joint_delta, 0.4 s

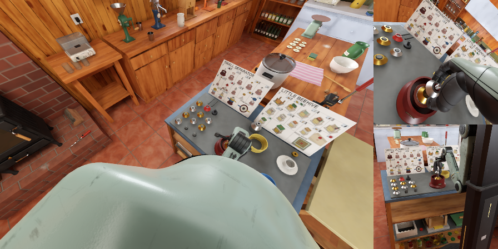R joints 10 -4 134 1 -93 -3, 494 -50 155, 1 -1 -100, 99 -12 1, 51, tips 20 20 148, 31 90 150, 8 90 150, -13 51 68. Torso joints 697. Base. Camera 89 34 852, 45 26 -85, 50 -87 0

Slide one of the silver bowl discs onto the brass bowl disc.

R499459444498600498485t501509499i499496499m500495499r500499501 B500500500
